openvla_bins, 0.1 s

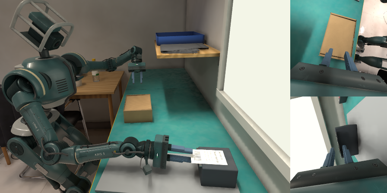R 151 205 704, 99 10 -13, -5 93 35, 26. L -48 -93 1269, 4 97 -24, -100 4 -1, 37. Base. Camera 539, -4 -93 -36

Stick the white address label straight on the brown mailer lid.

130 128 128 128 128 128 59 128 128 128 128 128 128 86 128 128 128
